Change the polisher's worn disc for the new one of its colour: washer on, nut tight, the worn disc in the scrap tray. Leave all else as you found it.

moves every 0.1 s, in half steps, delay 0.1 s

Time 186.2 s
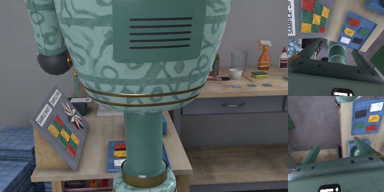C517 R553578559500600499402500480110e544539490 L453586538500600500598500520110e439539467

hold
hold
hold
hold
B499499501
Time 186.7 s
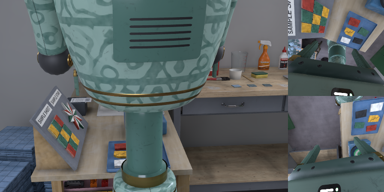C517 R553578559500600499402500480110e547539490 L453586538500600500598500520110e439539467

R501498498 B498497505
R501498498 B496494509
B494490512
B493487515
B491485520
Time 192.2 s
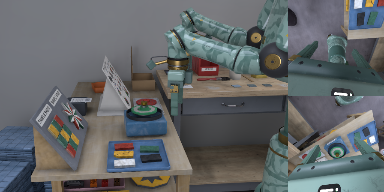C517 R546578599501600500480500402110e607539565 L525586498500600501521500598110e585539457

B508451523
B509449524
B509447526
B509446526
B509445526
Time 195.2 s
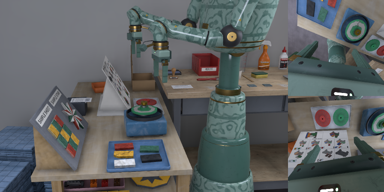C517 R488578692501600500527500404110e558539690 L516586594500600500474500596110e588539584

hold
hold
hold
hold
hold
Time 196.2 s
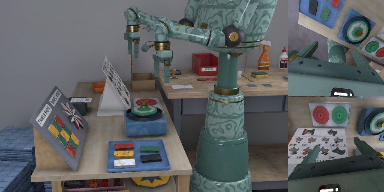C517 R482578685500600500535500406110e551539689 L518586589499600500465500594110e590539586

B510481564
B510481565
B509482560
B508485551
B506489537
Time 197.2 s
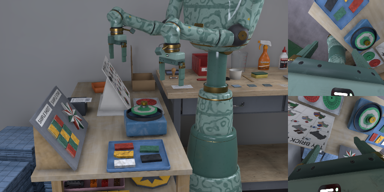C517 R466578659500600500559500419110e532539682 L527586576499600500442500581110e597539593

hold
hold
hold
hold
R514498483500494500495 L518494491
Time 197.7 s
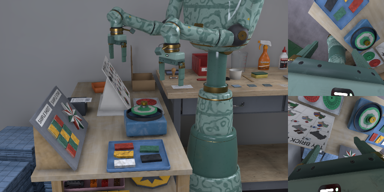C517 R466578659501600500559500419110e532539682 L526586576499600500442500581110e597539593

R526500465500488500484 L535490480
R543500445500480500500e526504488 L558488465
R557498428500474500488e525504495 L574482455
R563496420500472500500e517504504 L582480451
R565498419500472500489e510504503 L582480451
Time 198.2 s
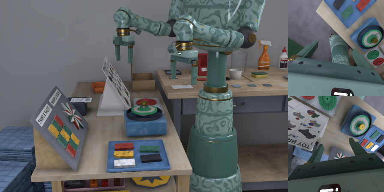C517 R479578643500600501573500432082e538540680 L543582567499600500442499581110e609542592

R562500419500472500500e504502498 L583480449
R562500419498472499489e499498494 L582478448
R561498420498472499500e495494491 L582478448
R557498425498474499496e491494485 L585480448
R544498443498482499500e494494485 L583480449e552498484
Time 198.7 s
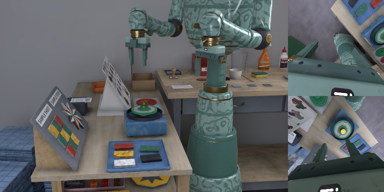C517 R496578622500600501589500454056e537539678 L566576553499600500442499581110e624544591

R528498463500488500500e495496491 L582480451e573486456
R512498482e495496496 L579480451e594472433
R504500495498498499500 L574482455e597460427
R500500500 L556486466e580458441
L535490480e552468462
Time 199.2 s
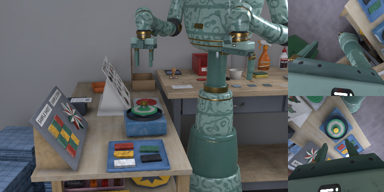C517 R500578617500600501591500459056e536538676 L586571541499600500442500581110e646536576

L516494490e527482480
hold
hold
hold
hold
R502506501e500508500 L502506501e520486473
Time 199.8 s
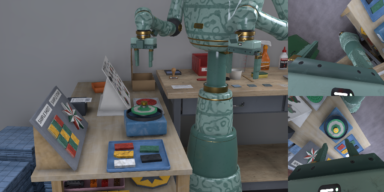C517 R500578617501600501591500459056e537538676 L588571539499600500441500581110e650533574

R500520500e500522500 L500520500e539474444
R500534500e499534502 L500534500e539476434
R500542500e503540500 L500544500e531482440
R500550500e507542498 L502548501e524488449
R500548500e507542498 L502544501e515496460
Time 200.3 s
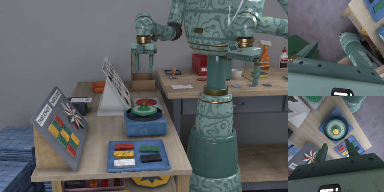C517 R500586617501600501591500459056e537547676 L588580539500600500441500581110e658528559

R502542501e503542500 L500540500e510504466
R500536500e499542502 L500538500e506506468
R500540500e499542502 L500542500e504508470
R500540500e500542500 L500540500e502508473
R500540500e500542500 L500538500e500510474
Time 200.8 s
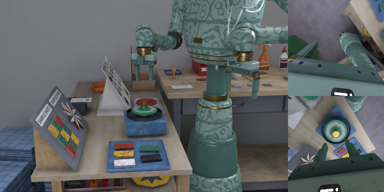C517 R500599617501600501591500459056e538559676 L588592539500600500442500581110e660530550

R500538500e499542502 L500538503e499510476
R500540500e499542502 L502540501e498508475
R500538500e499542502 L500538500e496504473
R500532500e493542502 L500532500e496502473
R500518500e491530505 L500516500e496492476
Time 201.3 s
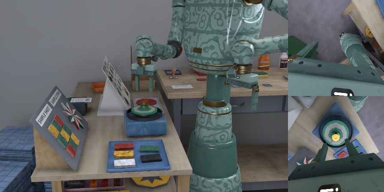C517 R500610617501600501591500459056e537571676 L588603539499600500442500581110e659532543

Le496486483
hold
R500500503
hold
hold
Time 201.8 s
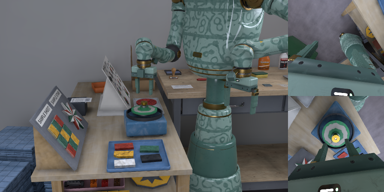C517 R500611617501600501591500459056e536572677 L588604539499600500442500581110e659530541

R500510500500524500497e504500501
R500522500500548500492e507502501
R500526500500562500500e509502502
R499528502500568500500e506502502
R497530500499552502500e503502505
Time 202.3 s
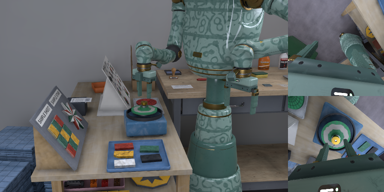C517 R500616617501600501565500424048e537572677 L588604539499600500442500581110e659531541

R500532500499530502500e503502505
R500530500498514499500e504502501
R500526500498504499460e500502503
R500514500500500500460e499502504
R500504500499500502460e499500502
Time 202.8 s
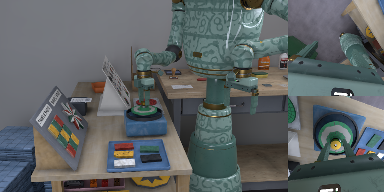C517 R500623617501600500553500415029e537573677 L588604539499600500442500581110e659531541

R500502500500500500490e502500501
R500502500500500500490
R500502500500500500490
L500500500
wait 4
R500502500500472500500e503500500
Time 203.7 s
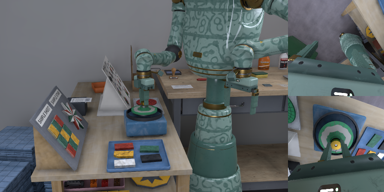C517 R500623617501600500553500415029e537573678 L588604540499600500442500581110e659531541

R500502500500440500500
R500500500500418500500
R500500500502402501500
R500500500502396501500e480498512
R500500500502398501500e496500502
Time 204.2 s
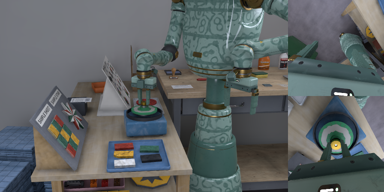C517 R500623617501600501597499477029e532572680 L588604540499600500442500581110e659531541

R500500500500398503500e499500502
R500500500500398503500e497500503
R498500499500398503500e500500500
R498500499500398503500e503500500
R498500499500398503500e506502499
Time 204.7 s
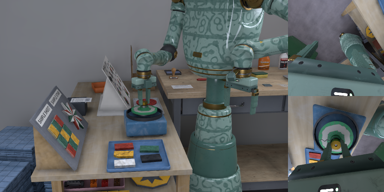C517 R500623617501600501573499568029e532572681 L588604540499600500442500581110e659531541

R498500499500398503500e506502499
R498500499500396503500e504502501
R498500499500398503500e500500503
R498500499500398503500e500500503
R498500499500396503500e503502503
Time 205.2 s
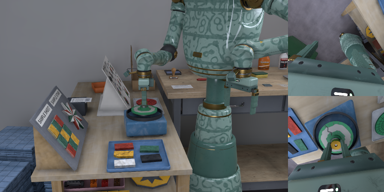C517 R500623617501600501483500599029e531572681 L588604540499600500442500581110e659531541

R498500499499398502500e504502501
R498500499499398502500e504502501
R498500499497398503500e504500501
R498500499499398502500e504500501
R498500499499398502500e506502499
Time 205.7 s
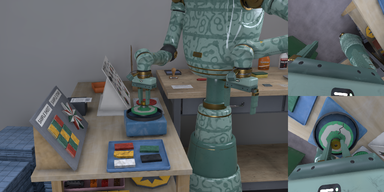C517 R500623617501600500408500540029e532572681 L588604539499600500442500581110e659531541

R500500497499398502500e506502499
R500500497499398502500e504502501
R500500497499398502500e504500501
R500500497499398502500e506500499
R500500497499396502500e506500499
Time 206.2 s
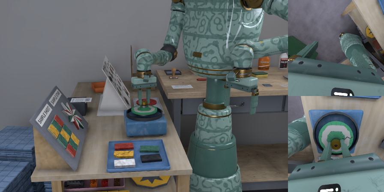C517 R500623617501600500416501446029e532572681 L588604540499600500442500581110e659531541

R500500497499398502500e504502501
R500500497499400502500e493500505
R500500497499418502500
R500500497499440502512
R500500497499468502500
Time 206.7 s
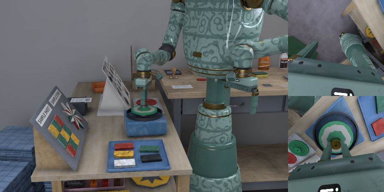C517 R500623617501600501482501402035e528572682 L588604540499600500442500581110e659531541

hold
hold
R500500503500500500500
hold
hold
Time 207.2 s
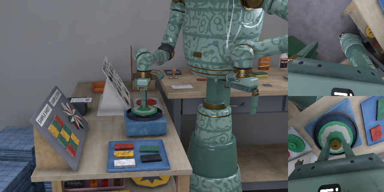C517 R500624617500600500486500401041e528572683 L588604539499600500442500581110e659531541

hold
R500498500498528499500
R502498501498558499500
R503500500500580500500
R500500500500592500500
R502500501500598500500e534502481
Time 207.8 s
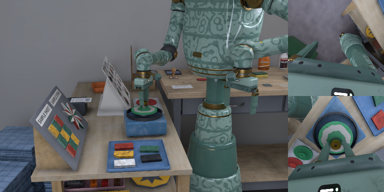C517 R500623617501600499442500419041e535573679 L588604539499600500442500581110e659531541

R502500501500600500500e516502493
R499500502500600500500e507500498
R499500502500600500500e503500500
R500500500500600500500e500500503
R500500500500602500500e502502501
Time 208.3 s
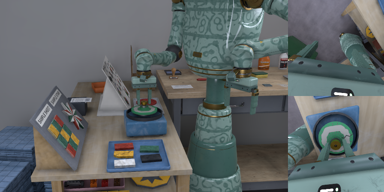C517 R500623617500600499400500501041e538573678 L588604539499600500442500581110e659531541

R500498500500602500500e502500501
R502498501500600500500e499500502
R499500502500602500500e499500502
R499500502500600500500e499500502
R500500500499600502500e502500501
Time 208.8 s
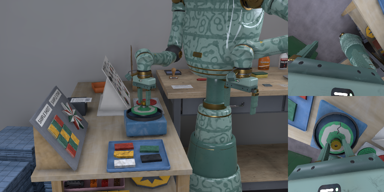C517 R499623617500600500445500583041e538573678 L588604539499600500442499581110e659531541

R500500500499602502500e502500501
R502500501498602499500e497500500
R502498501498600499500e498500499
R500498500500600500500e500500497
R500500500500602500500e498498499
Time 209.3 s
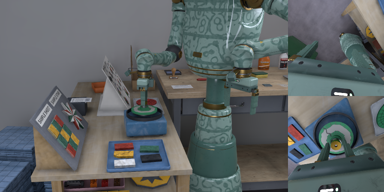C517 R500623617499600500537500593041e538573678 L588604539499600500442500581110e659531541

R500500500498602499500e497498500
R500500500498602499500e498500499
R500500503500602500500e498500499
R502498501500602500500e501500498
R500498500498600499500e498500499
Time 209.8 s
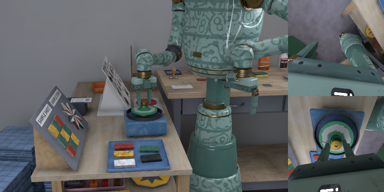C517 R500623617499600501598500521041e538573678 L588604539499600500442500581110e659531541

R500500500498600499500e497500500
R499500502500600500500e497500500
R502500501500596500500e499500502
R502500501498580499500e500500500
R500500500498558499500e500500500
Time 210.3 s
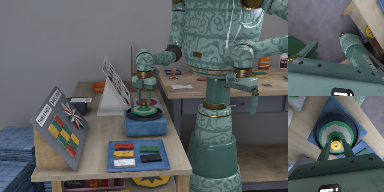C517 R500623617500600501575500434041e537573678 L588604539499600500442500581110e659531541

R500498500500532500500
hold
hold
R500500500500500500460
hold
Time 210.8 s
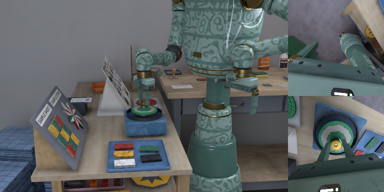C517 R500623617500600501560500420041e538573677 L588604539499600500442499581110e659531541

hold
hold
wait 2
R500500500500472500500
R500500500500442500500e492500506
R500500500500422500500
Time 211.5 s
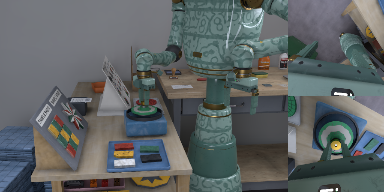C517 R500623617500600501571500430029e537573678 L588604539499600500442500581110e659531541

R500500500500406500500
R500498500500400500500
R500498500502400501500e485498509
R499498502502400501500e503500500
R499498502502398501500e504500498
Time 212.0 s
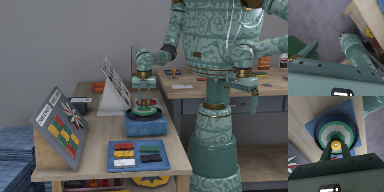C517 R500623617500600501599500513029e532572681 L588604539499600500442500581110e659531541

R499498502502398501500e503500500
R499498502500400500500e497500503
R497498500500400500500e497500503
R497500500500400503500e500500500
R497500500500400503500e502500501
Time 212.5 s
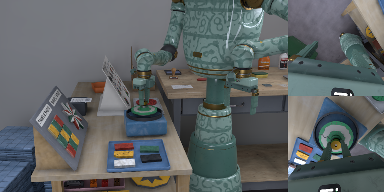C517 R500623617500600500545500589029e532572681 L588604539499600500442499581110e659531541

R497500500502400501500e503502500
R497500500502400501500e503502500
R497498500502400501500e503500500
R497498500500398503500e497498503
R498498499500398503500e495498503
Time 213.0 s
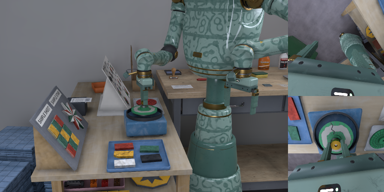C517 R500623617500600500452500588029e532573681 L588604539499600500442500581110e659531541

R498498499500400503500e497500500
R498500499500400503500e501502498
R498500499500398503500e501500498
R498498499500398503500e504500498
R498498499500400503500e504500498
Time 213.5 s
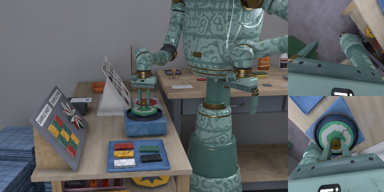C517 R500623617501600500401501510029e532572681 L588604539499600500442500581110e659531541

R498498499500398503500e503502500
R498498499500398503500e503502500
R498498499499400502500e500500503
R500498500499400502500e497498503
R500498500499402502500
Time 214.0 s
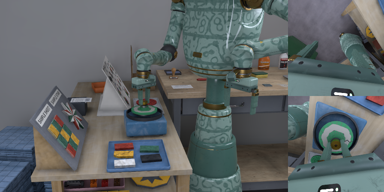C517 R500623617501600500435501424029e531572681 L588604539499600500442500581110e659531541

R500498500499420502500
R500498500499440502512
R500498500499468502500
R500498500498490499500
hold
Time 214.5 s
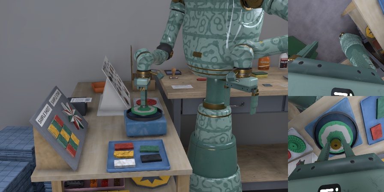C517 R500623617500600500486500401041e526571684 L588604539499600500442500581110e659531541

hold
hold
R500500500500528500500
R500500500500558500500
R502500501500580500500
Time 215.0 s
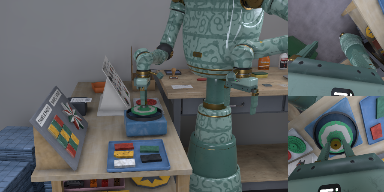C517 R500623617501600500471500404041e529572682 L588604539499600500442500581110e659531541

R502500501500594500500
R502500501500598500500
R502500501500600500500e532502483
R500500500500600500500e511502493
R500500500500602500500e503502500
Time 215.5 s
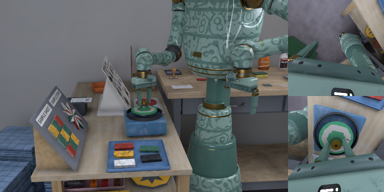C517 R500623617501600499407501464041e538573678 L588604539499600500442499581110e659531541

R499500502500602500500e500500500
R500498500500600500500e500500500
R500500500500600500500e500500500
R500500500500600500500e499500502
R500500500500602500500e497500503
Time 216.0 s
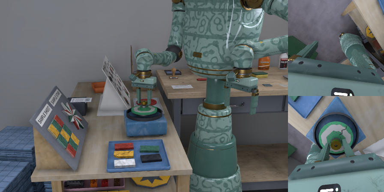C517 R500623617500600499417500556041e538573678 L588604539499600500442499581110e659531541

R499498502500602500500e500500500
R499498502500600500500e500500500
R502500501500600500500e501500498
R502500501500600500500e500500500
R500500500498602499500e499498502
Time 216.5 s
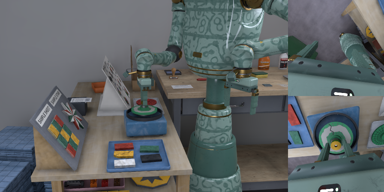C517 R500623617499600500500500600041e538573678 L588604539499600500442499581110e659531541

R500500500498602499500e497498500
R500500500500602500500e497500500
R500498500500600500500e500500497
R500498500500600500500e500500500
R502500501500602500500e501500498
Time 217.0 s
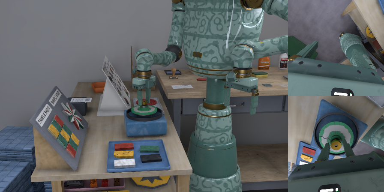C517 R500623617500600500582500557041e538573678 L588604539499600500442499581110e659531541

R500500503498600499500e500500500
R500500500498600499500e499500502
R500500500500602500500e497500500
R500498500500602500500e497500500
R500498500498596499500e500500500
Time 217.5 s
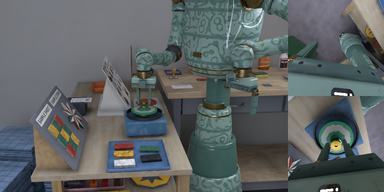C517 R500623617500600501593500463041e537573678 L588604539499600500442499581110e659531541

R500500500498580499500e503500500
R502500501500558500500e499500502
R502500501500532500500
hold
hold
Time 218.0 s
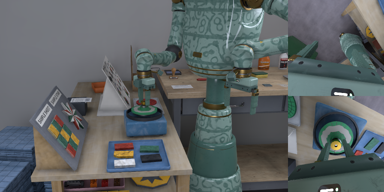C517 R500623617501600500559500420041e538573677 L588604539499600500442500581110e659531541

R500498500500500500460
hold
hold
hold
hold
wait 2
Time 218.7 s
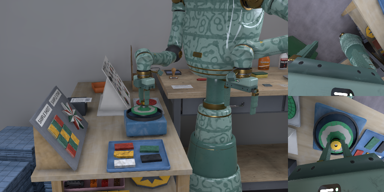C517 R500623617501600500559500420030e538573677 L588604539499600500442499581110e659531541

hold
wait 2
R500500500500472500500
R500500500500442500500e491500505
R500500500500420500500
R500500500502406501500
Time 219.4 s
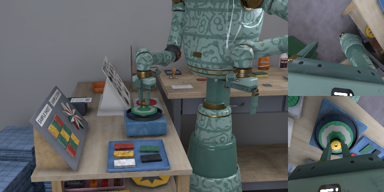C517 R500623617501600500585500448029e535573679 L588604539499600500442499581110e659531541

R500500500502402501500
R499500502502400501500e487498510
R499500502502398501500e502500501
R499500502500400503500e503500500
R499500502500400503500e503500500
